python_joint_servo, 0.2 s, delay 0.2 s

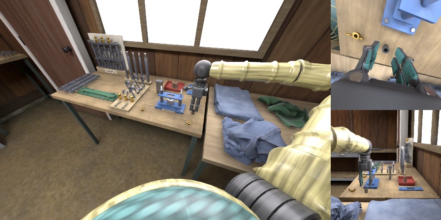R joints 148 72 36 126 -76 -83 -4, 552 -394 68, 0 0 -100, 76 -65 0, 44. Torso joints 459. Base. Head -21 42. Camera 128 -32 514, 69 -27 -67, -37 -93 0
arm.servo_j([2.586, 1.255, 0.630, 2.202, -1.327, -1.456, -0.069])
arm.gripper.move(0.044)
torso.move(0.459)
base.move(0.000, 0.000, 0.000)
head.move(-0.375, 0.739)

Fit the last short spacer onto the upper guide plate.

arm.servo_j([2.578, 1.259, 0.620, 2.207, -1.343, -1.441, -0.067])
